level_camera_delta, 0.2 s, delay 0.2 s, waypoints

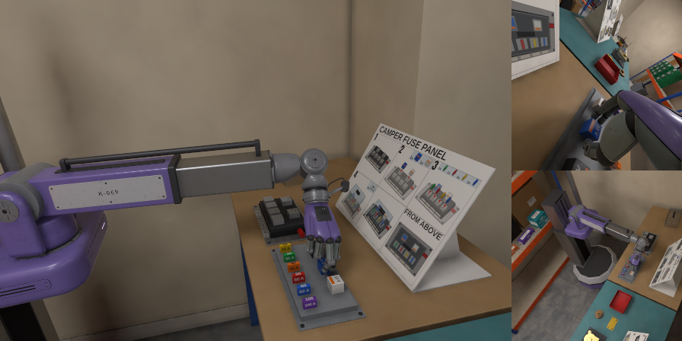R 116 487 637, -14 99 -2, 16 0 -99, 36, tips 15 22 121, 23 73 123, 6 73 123, -8 31 78, -18 32 71. Base. Camera 530, -3 36 93, 100 9 0

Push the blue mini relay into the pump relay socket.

R500506499500500499488t500504500i500492500m500493500r500500499l500500500 B499500500
